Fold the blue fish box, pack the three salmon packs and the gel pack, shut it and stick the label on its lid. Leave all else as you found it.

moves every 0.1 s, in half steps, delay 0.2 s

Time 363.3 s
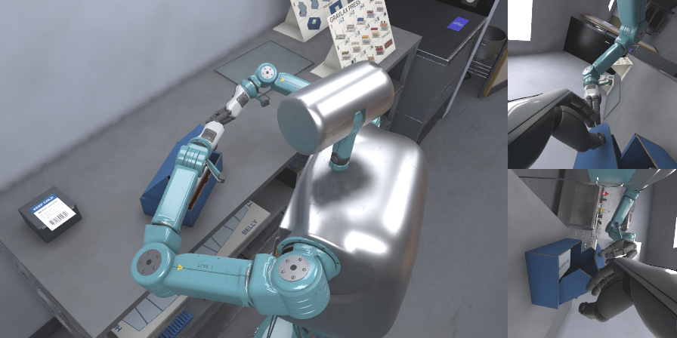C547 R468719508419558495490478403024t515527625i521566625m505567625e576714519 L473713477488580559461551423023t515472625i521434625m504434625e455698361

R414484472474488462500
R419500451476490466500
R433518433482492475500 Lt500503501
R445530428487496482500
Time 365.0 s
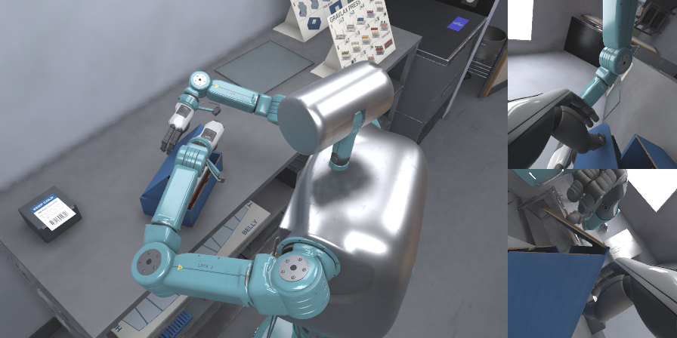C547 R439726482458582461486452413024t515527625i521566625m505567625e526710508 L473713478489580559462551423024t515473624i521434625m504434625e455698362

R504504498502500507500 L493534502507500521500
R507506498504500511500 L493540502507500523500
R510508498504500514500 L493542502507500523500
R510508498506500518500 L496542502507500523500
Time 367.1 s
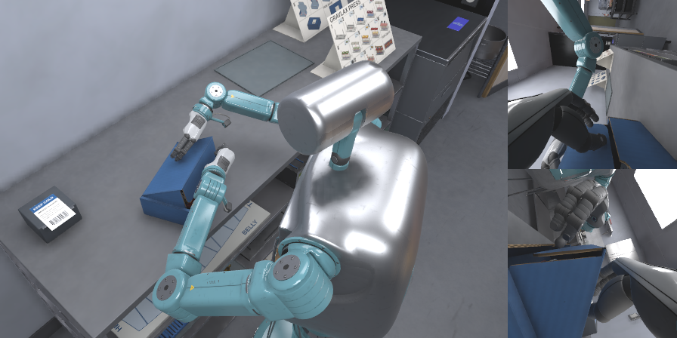C547 R445731480441573466496456410023t511529624i521566625m505567625e539718510 L474733476463564567445543428025t515474625i521434625m504434625e464718357

R505522497t512496501 L458470428510468465500t500498499
R505522497t512496501 L449474426513466462500
R504524495t513495501 L445476425511464460500t500498499
R501518498t509496501 L446476426511464460500
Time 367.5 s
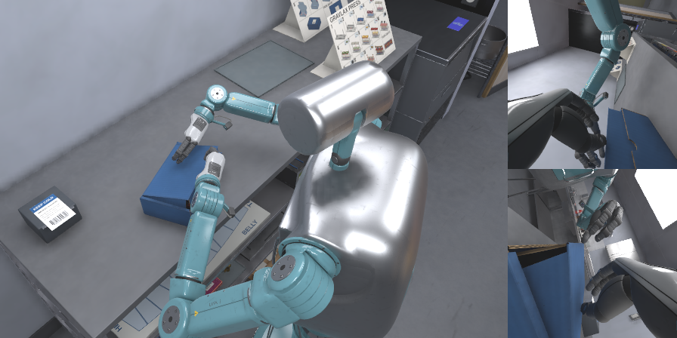C547 R446733480441573466496456410023t512529624i521566625m505567625e540719510 L469725463464567564467555424025t515474625i521434625m504434625e468725345

R501516498t507496501 L448476427511464460500
L450478429511466460500
L451480430512468463500
Rt506494501 L463486450507476475500
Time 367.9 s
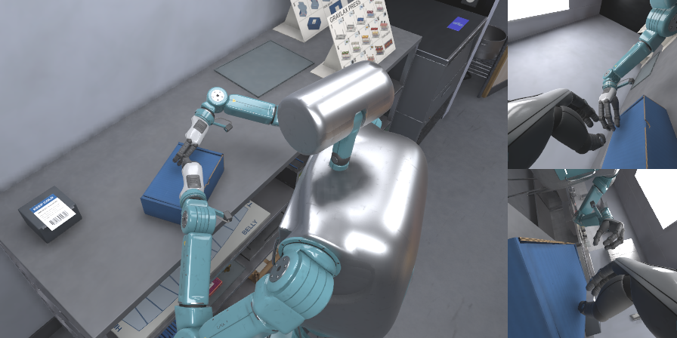C547 R446736480441573466496456410023t517529624i521566625m505567625e541720509 L457719445469573561511567426023t515472624i521434625m504434625e475731333

L483494479503488490500
Rt506494502
R500514497t506494502
Rt505493502
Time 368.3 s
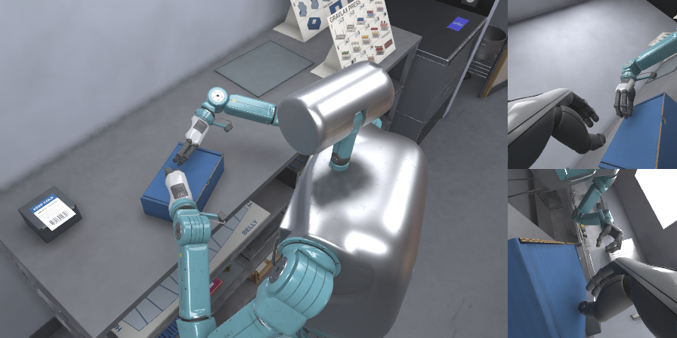C547 R446736480441574466496456410023t517529624i521566625m505567625e541720509 L451717436472574561531567433023t515472624i521434625m504434625e479734328

hold
Rt505492501
L497500503
Rt505492501
Rt504492501
Rt504491501
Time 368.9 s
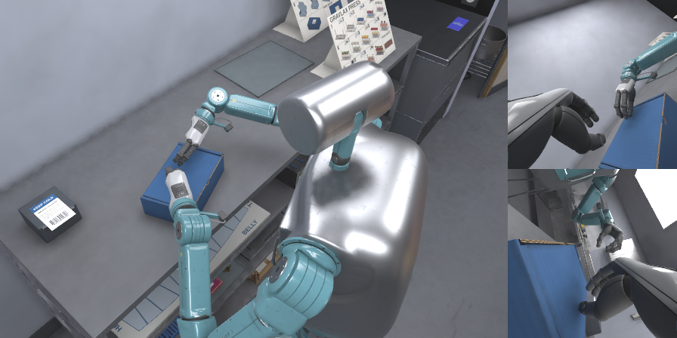C547 R446736480441574467496456410023t516529624i521566625m505567625e541720509 L451717436472574561531567433023t515472624i521434625m504434625e479734328

hold
R498510499t504491502e498506490 L491502498t500501500i500499500
R500492503e498502496 L468512492503494503500t501497500i500502500m500501500
R501474508501500498500t504491502 L440522485508488506500t500499500i500501500
R504462524507504495500 L418528478511484509500t501497500i500502500
R507460536514510488500t498503499 L404530472512482510500t500501500i500500501
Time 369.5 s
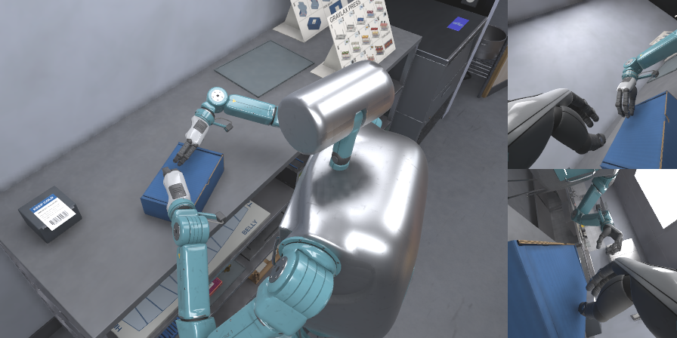C547 R446735480442574466496456410026t517526625i521566625m505567625e541720509 L448718436470573561532568434024t515472624i521434625m504434625e480734327

R509472546519514482500t496506499 L399528470514480511500
R510484552522514476500t496507499 L396522470514480511500
R510490554523516475500 L394518472514480511500i500500499
R510492554524516476500 L396514470514480511500
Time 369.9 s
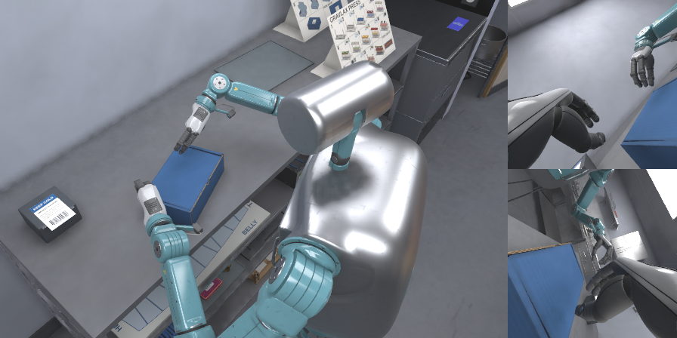C547 R448728487446581477487465407029t518523625i521566625m505567625e541714514 L428723430457565563534576445021t515471624i521435626m504435625e483735324

R510492549522514479500 L397512469514478511500
R507492542518512481500 L397516469514478511500
R506496525512508489500 L402530465514478511500
L412544463512480510500
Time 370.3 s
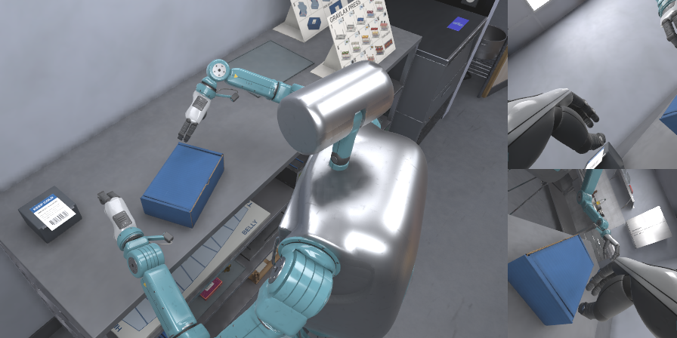C547 R451726499460592497472485405025t515527625i521566625m505567625e541705519 L404726424443554562535584458022t515472624i521435625m504435625e483736328

L429550471509484508500
L444548486508488506500
L463544501
L480534509
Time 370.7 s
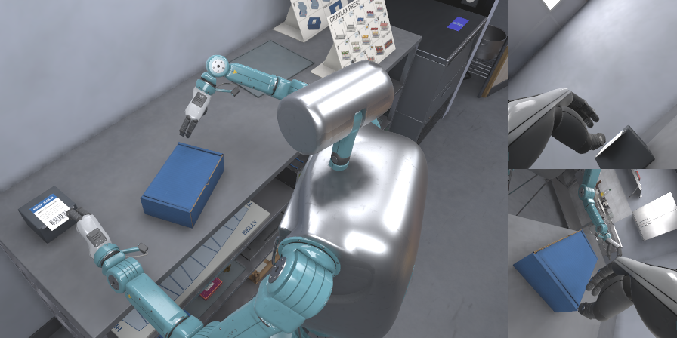C547 R452726503465593504468491406025t515527625i521566625m505567625e540703519 L385734416432544558534590471022t515472624i521435625m504435625e481736336

L491520508
hold
hold
hold
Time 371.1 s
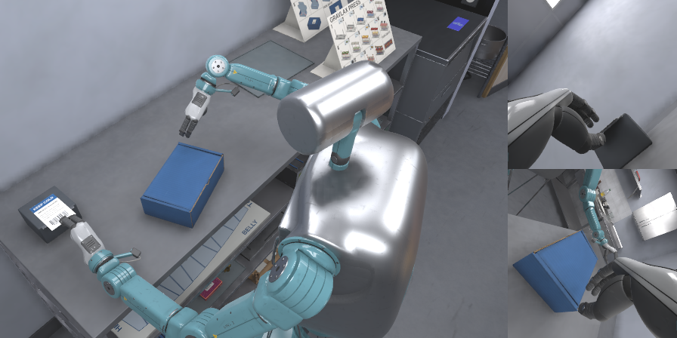C547 R452726503465593503468491406025t515527625i521566625m505567625e540703519 L379741417429542557533591474022t515472624i521435625m504435625e479735343

hold
L501500498
R500500497
L500500497
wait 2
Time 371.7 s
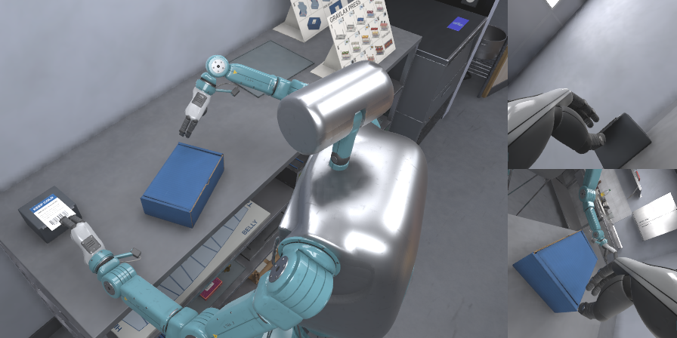C547 R452726502465593503468491406025t515527625i521566625m505567625e540703519 L380741417429542557533591474022t515472624i521435625m504435625e479735342

L497500503i500499500
L486500512t500499500i499500500
L474502520t501492498i500504499m500503499
L470502525t500500501i500501500m500501500
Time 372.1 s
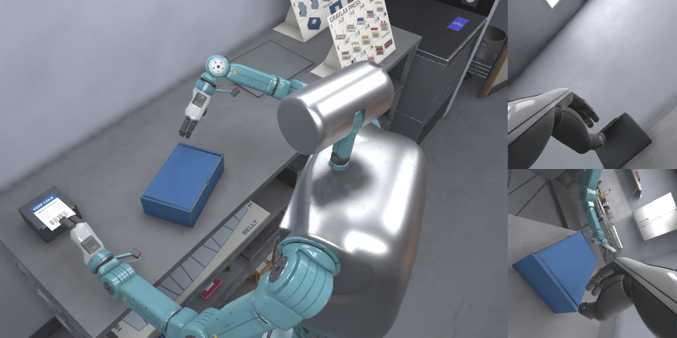C547 R452726502465593503468491406025t515527625i521566625m505567625e540703519 L379741417429542557533591474022t515472624i521435625m504435625e479735342

L472502521t501493499i500504499m500503499
L479500517t499502501i500499501m500500501
L483500512t500497499i500501500m500501500
L489500507t500492498i500505499m500503499
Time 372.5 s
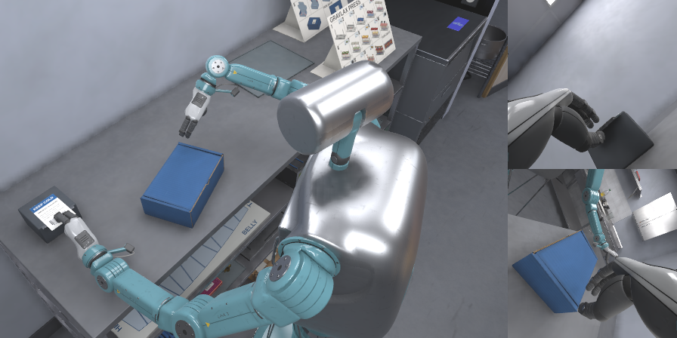C547 R451726502465593503468491406025t515527625i521566625m505567625e540703519 L373741421429542557533591474017t515469624i521437625m504437625e473730349

Lt500502501i500500501m500499500
Li500499501m500499500
Li500497501m500498501
Lt500499500i500503500m500502500
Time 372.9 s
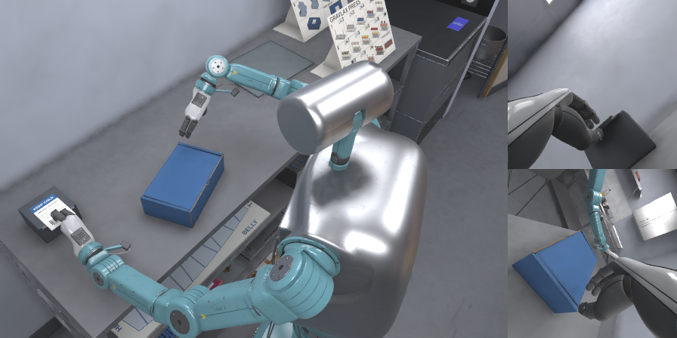C547 R451726502465593503468491406025t515527625i521566625m505567625e540703519 L371741423429542557533591474009t516463623i521440624m504439624e471727352

Lt500495500i500506500m500504500
Lt500494500m500505500
Lt500495500i500506500m500504500
Lt500495500i500506500m500505500
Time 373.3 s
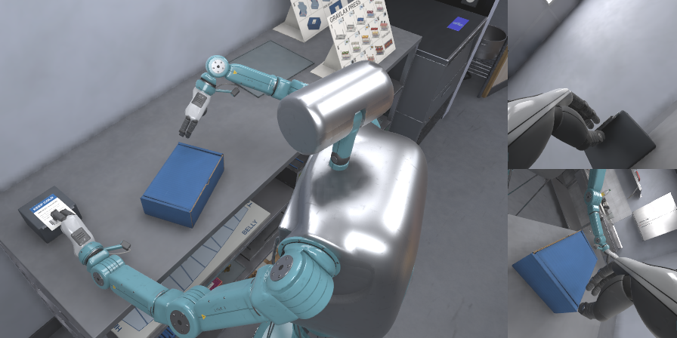C547 R452726502465593503468491406025t515527625i521566625m505567625e540703519 L371741423429542557533591474013t515467624i521440626m504439625e471727352

Lt500495500i500506500m500505500
Lt500495500m500505500
Lt500500499i500502499m500505500
L499502502t500492497i499507497m500501499
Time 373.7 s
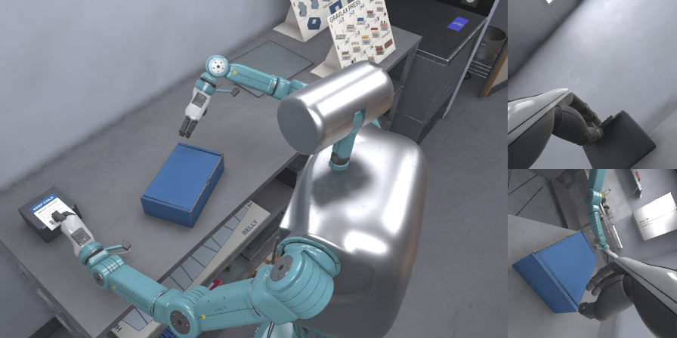C547 R452726502465593503468491406025t515527625i521566625m505567625e540703519 L371741423429542557533591474001t515462625i521446626m504445625e471727352

Lt502481492i499514494m500504497
Lt503470486i498519491m500507495
Lt504470486i498521490m501508495
hold
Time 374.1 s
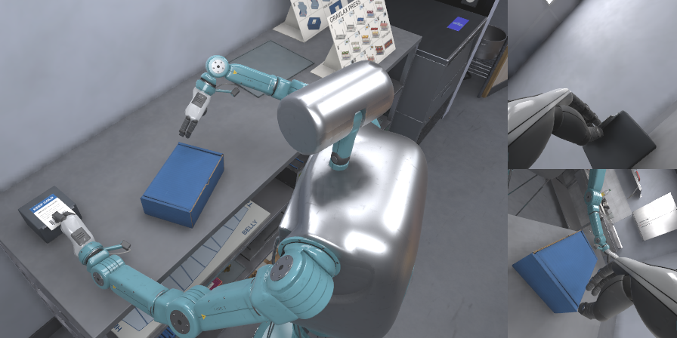C547 R452726502465593503468491406025t515527625i521566625m505567625e540703519 L371741423429542557533591474000t515460624i521447626m504446625e471727352

Lt503473487m501508496
Li498522490
hold
L500502500
L501494498
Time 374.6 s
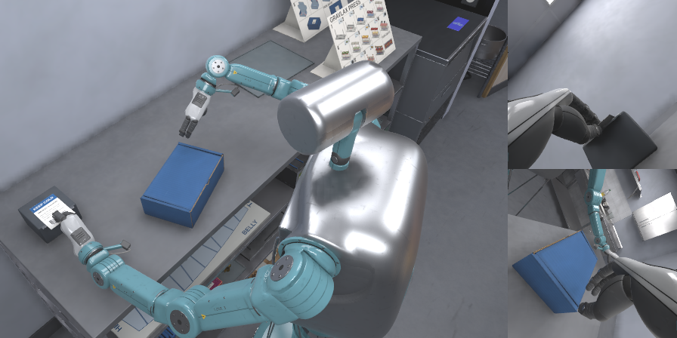C547 R452726502465593503468491406025t515527625i521566625m505567625e540703519 L371741423429542557533591474000t515458624i521447626m505447624e471727352

L501482498
R500500500 L505466497
L508450493502500501500
L510430490502500504500
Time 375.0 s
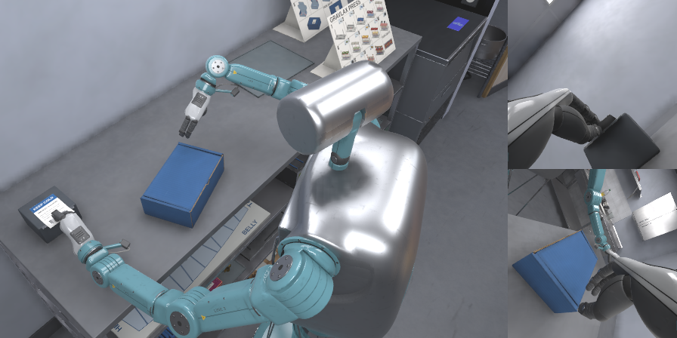C547 R451726502465593503468491406025t515527625i521566625m505567625e540703519 L371740423429542557533591474000t515458624i521448626m505447624e471727351

L512418489503500505500
L513414490503500505500
L512424492505500504500
L507454495503500503500
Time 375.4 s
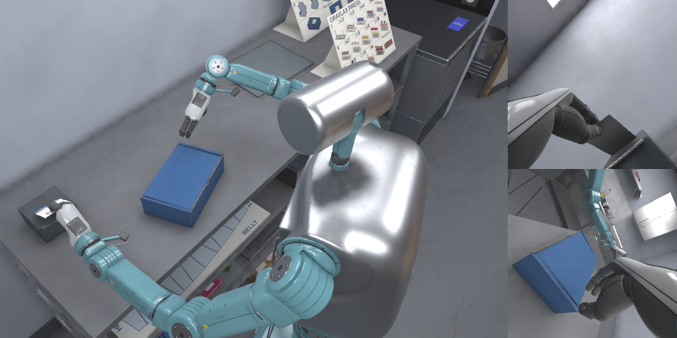C547 R452726502465593503468491406025t515527625i521566625m505567625e540703519 L373728422429541557532591474000t515457624i521449626m505447625e472729346

L501484498
L500498500
hold
Lt504477489i498518491
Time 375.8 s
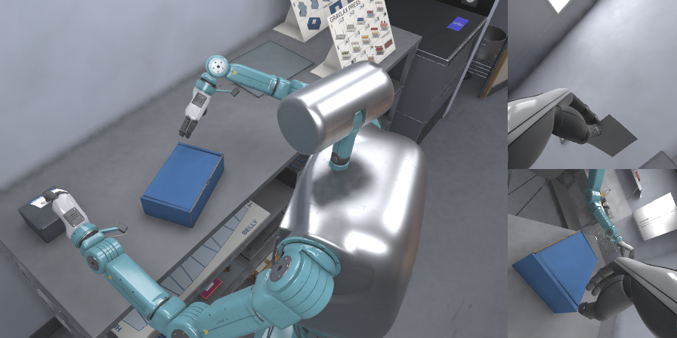C547 R451726502465593503468491406025t515527625i521566625m505567625e540703519 L375715420428538558530593476000t515457624i521449626m505447625e472729343

Lt504481492i499516493m500506497
Lt503484494i498513494m500505498
Lt503486495i499512495m500504498
Lt504488495i503512495e497496495
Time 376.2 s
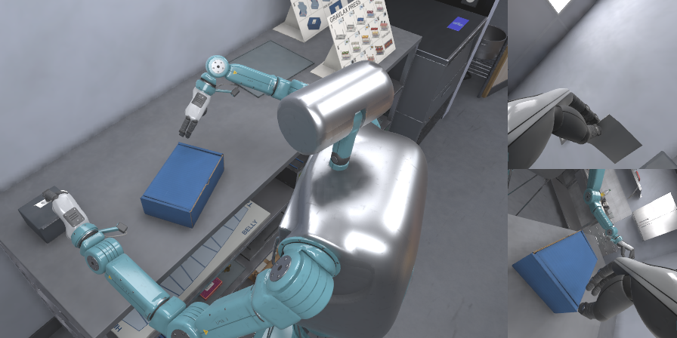C547 R451726502465593503468491406025t515527625i521566625m505567625e540703519 L375714420428538558529593477000t515457624i521449626m505447625e472729343

Lt504489496i502511496m500503498
Lt503490496i501510496
Li500509496e495496493
Lt501490497m500503499
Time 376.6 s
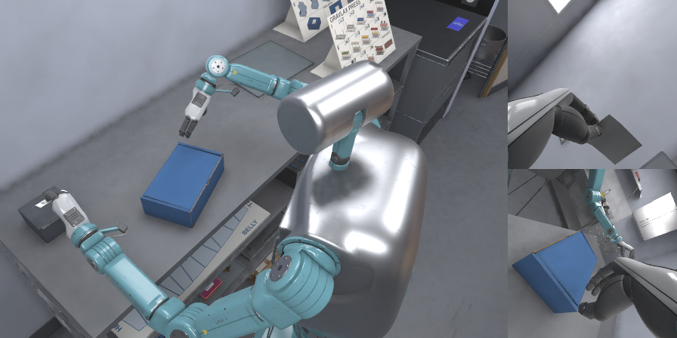C547 R451726502465593503468491406025t515527625i521566625m505567625e540703519 L375714420428538558529593477000t515458624i521449626m505447625e472729343

Lt501490497i498508497e495494491
Lt501491497
Le492490488
hold
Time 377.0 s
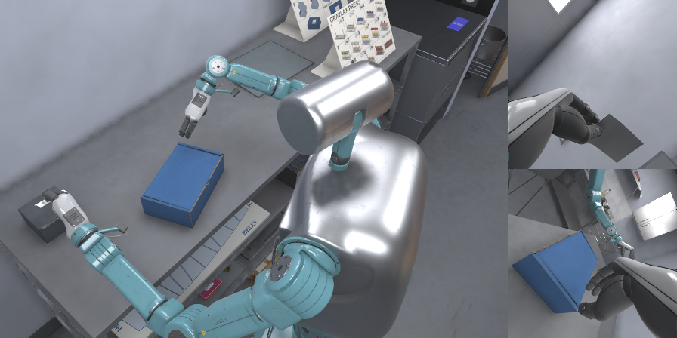C547 R451726502465593503468491406025t515527625i521566625m505567625e540703519 L375715420428538558529593477000t516458624i522448626m505446625e471728341

Le487484482
Le480478477
Le479474475
Le477470474
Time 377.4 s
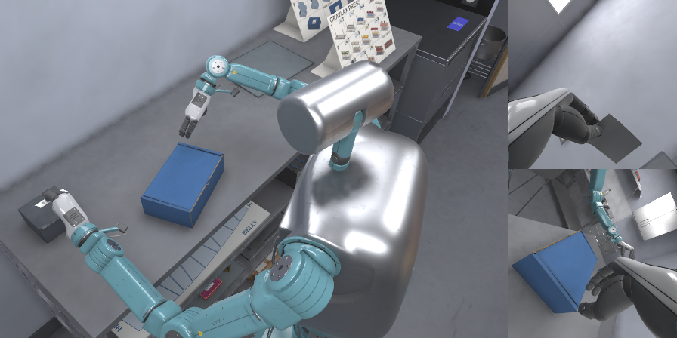C547 R451726502465593503468491406025t515527625i521566625m505567625e540703519 L375714420428537558529593477000t516458624i521448626m504447625e469726339

Le474462474
Le475458477
L500498500e475458480
L518498512500498500500e489480488
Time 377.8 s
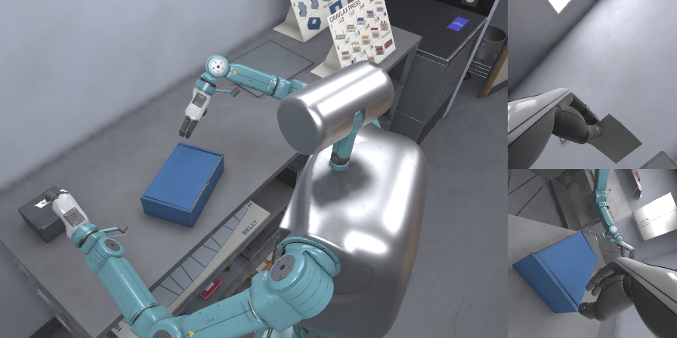C547 R451726502465593503468491406025t515527625i521566625m505567625e540703519 L375715420428538558529593477000t516459624i521448626m504447625e464719333

L546498529500496500500e504506498
L573498546498492499500e513520506
L590498557498490499500e513524516
L598498560498488499500
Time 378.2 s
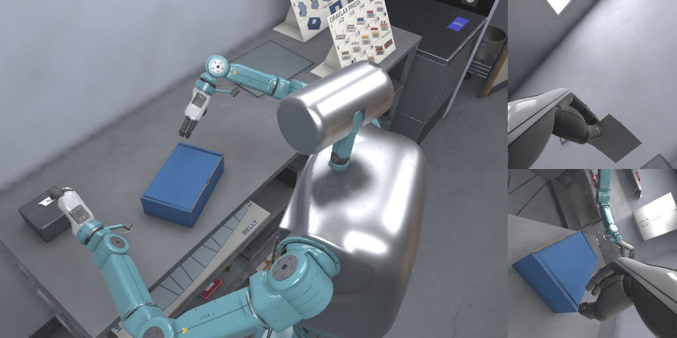C547 R451726502465593503468491406025t515527625i521566625m505567625e540703519 L379714423427537557530593477000t516459624i521448626m504447625e462715330

L598498560498488499500
L598498560498488499500
L599500562500488500500
L599500562500488500500
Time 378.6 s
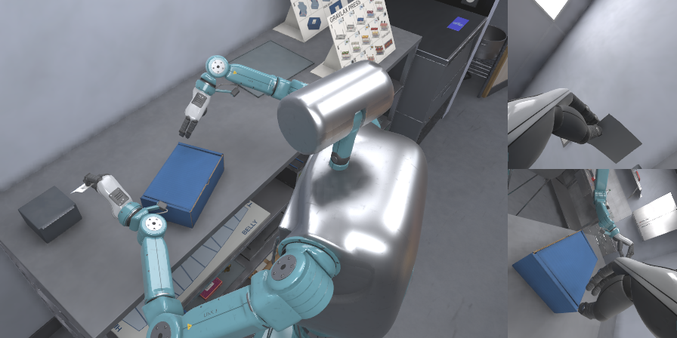C547 R451726502465593503468491406025t515527625i521566625m505567625e540703519 L397714434423539551532592479000t516459624i521448626m504447625e465720336

L598500560498488499500e528524574
L598500560498488499500e527516578
L598502560500488500500e536516583
L598506560500488500500e549518586
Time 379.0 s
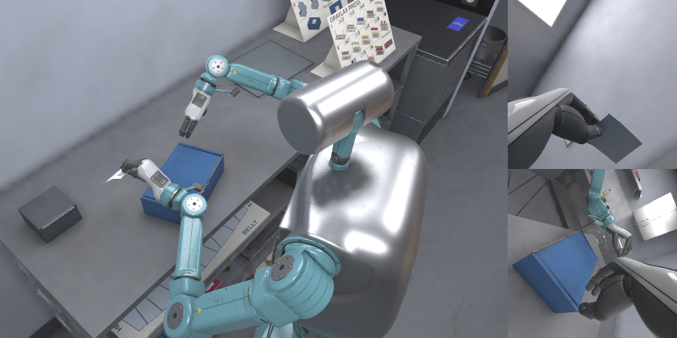C547 R451726502465593503468491406025t515527625i521566625m505567625e540703519 L421714448419540542535592482000t516459624i521448626m504447625e471727350

L596512562500488500500e551512587
L590516557498490499500e536492583
L582518551500490497500t500492497e520472578
L566514540501492498500e514468565
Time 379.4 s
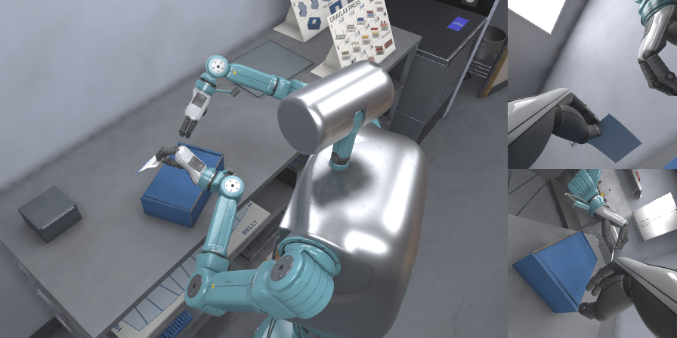C547 R452726502465593503468491406025t515527625i521566625m505567625e540703519 L442715461415540535537592485000t516459624i521448626m504447625e480730368

L549510532500494500500e520480549
L529506518
hold
L500502500
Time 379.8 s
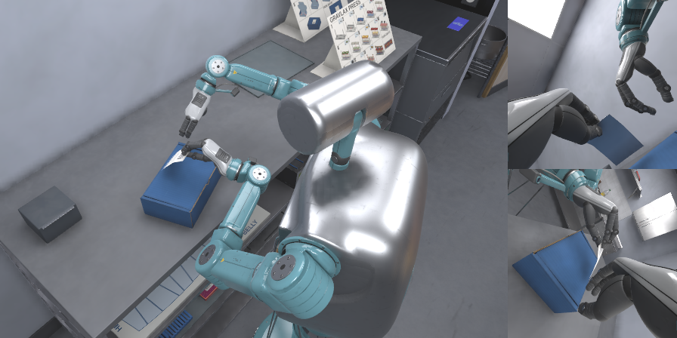C547 R452726502465593503468491406025t515527625i521566625m505567625e540703519 L455718469413540530538592487000t515459624i520448626m504447625e485725382

hold
hold
hold
L503518500500500497500t501488496i500510496m500503498
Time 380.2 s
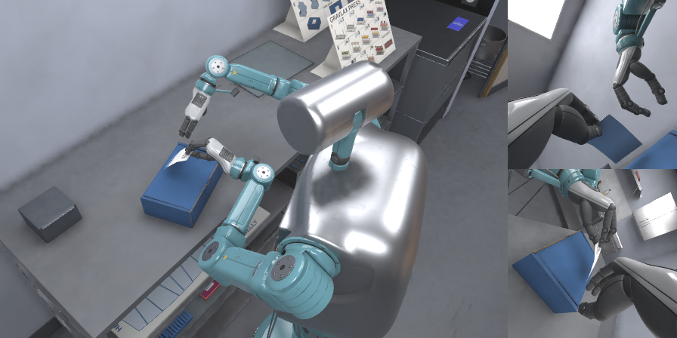C547 R451726502465593503468491406025t515527625i521566625m505567625e540703519 L458719471413540529538591487000t515459624i520448626m504447625e486725384

R498502496 L507538498498500493500t502480492i499516493m500506497
R488504473 L512544497496500492500t503473487i498520490m500508495
R477508443 L514542496496500489500m500509495
R467512422 L514538496494500482500
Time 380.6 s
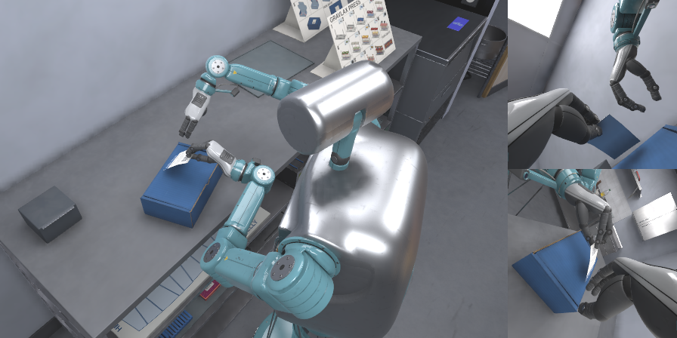C547 R451726502465593503468491406025t515527625i521566625m505567625e540703519 L458721471414542529540591487000t515459624i521449626m504447625e487727383

R464514414 L511534496493500477500e510508498
R469520424 L510526498492500475500e506504499
R478526438 L504520498492500475500
R487528456 L503510500494500482500
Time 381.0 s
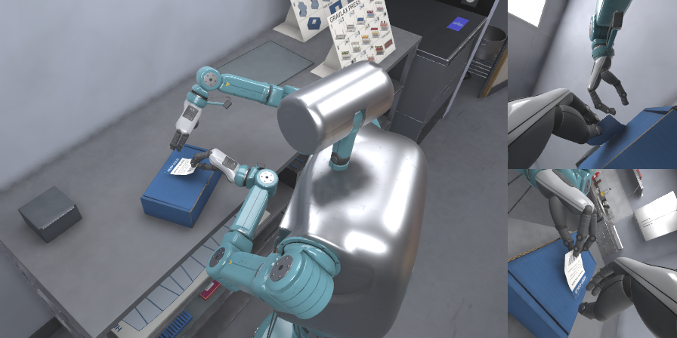C547 R445729487465594504468491406025t515527625i521566625m505567625e534706515 L461732470420554527551584483000t515458624i522449626m503447624e490729382

R490526471
R496524486
R499522494
R500520500
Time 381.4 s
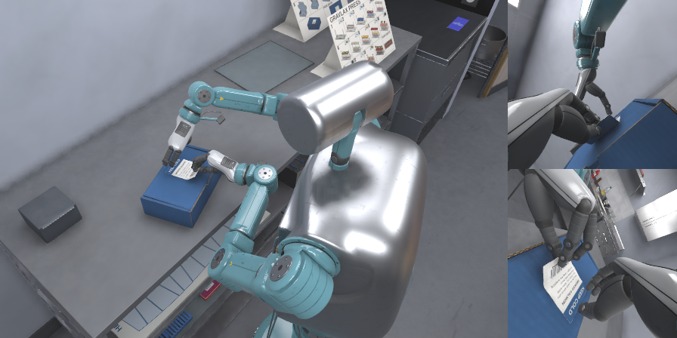C547 R442734477465593503468491406025t515527625i521566625m505567625e530709511 L462735469428565524561576479000t515458624i522449626m503447624e491730382

R502518501
R500522500
R499526502t501499500
Rt502499500
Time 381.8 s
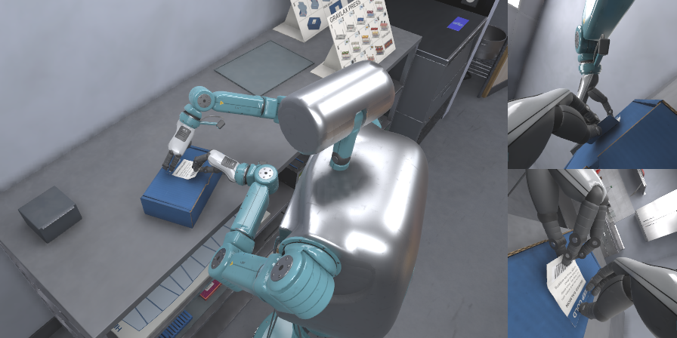C547 R441737476464593504468491406024t514528624i521566625m505567625e531710510 L463734469427564524561577479000t515458624i522449626m503447624e491730382

hold
hold
Rt504499501 Lt502486495i498510496m501504498
Rt503501500i500499500 Lt501500500i500501500m500501500
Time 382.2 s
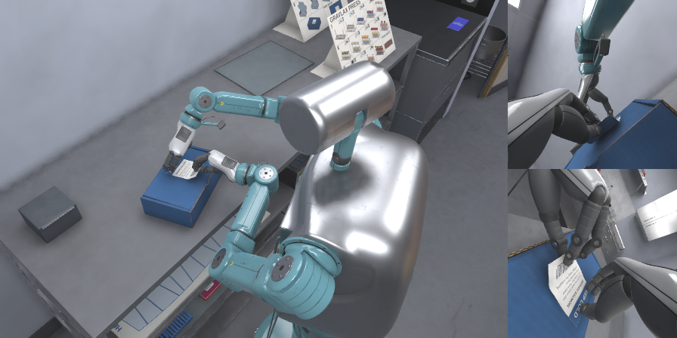C547 R442737476464593504467491406024t513528624i521566625m505567625e531711510 L463734469427564524561577479000t515458624i522449626m503447624e491730382

Rt503505499i500496499m500498499 Lt500501500i500499500m500499500
Rt503507499i500495499 Lt500502500i501499500m500498500
R497524500 Lt500502500i500498500m500497500
Rt503506499i500496499 Lt500502500i500497500m500497500
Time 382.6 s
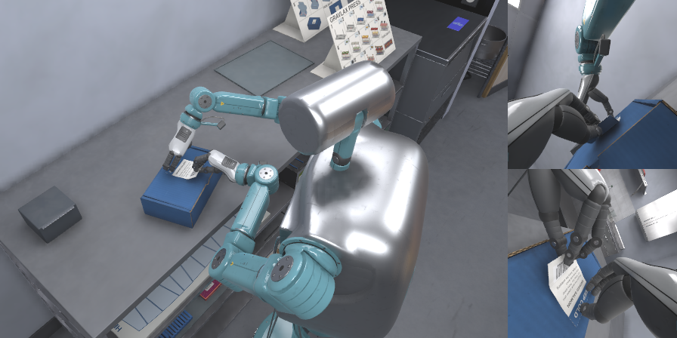C547 R441737476464593504467491406023t513528623i521566625m505566625e531711510 L463734469427564524561577479000t515460624i522448626m503447625e491730382

Rt503503500i500498500 Lt500509500i500486501m500491501
Rt503502500 Lt500515500i500487500m500489501
Ri500499500m500500501 Lt501515499m500492500
Rt503501501 Lt501513499
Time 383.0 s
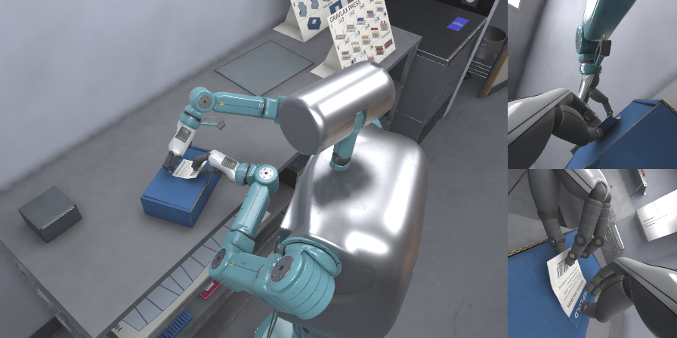C547 R441737476464593504468491406019t513531623i521564625m505565624e531711510 L463734469427564524561577479005t515463624i522444626m503442625e491730382

Rt503499501i500501500m500501501 Lt500509499m501499500
hold
Rt503497501 L504500501500500497500t499504500i499500499
Ri500501501 L503500500498500493500e493494502
